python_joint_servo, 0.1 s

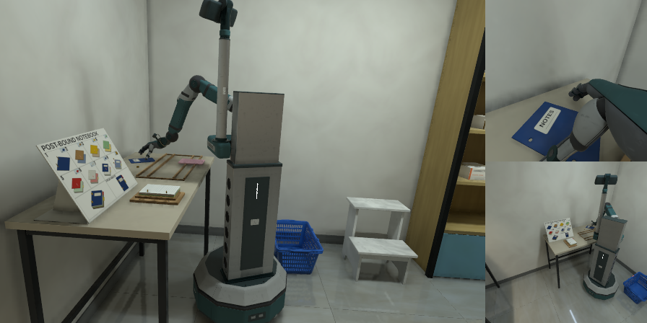R joints -53 55 103 -34 52, 428 541 32, -10 64 -76, 97 24 7, 96, tips 16 -22 117, 21 115 119, 5 115 121. Torso joints 637. Base. Camera -1432 553 477, 91 -33 -25, -33 -94 6
arm.servo_j([-0.918, 0.952, 1.806, -0.590, 0.900])
arm.gripper.move(0.096)
arm.move_thumb(0.016, -0.022, 0.117)
arm.move_index(0.021, 0.115, 0.119)
arm.move_middle(0.005, 0.115, 0.121)
torso.move(0.637)
base.move(0.000, 0.000, 0.000)

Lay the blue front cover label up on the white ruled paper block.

arm.servo_j([-0.917, 0.982, 1.792, -0.607, 0.899])
arm.move_thumb(0.016, -0.018, 0.119)
arm.move_index(0.021, 0.110, 0.122)
arm.move_middle(0.005, 0.110, 0.123)
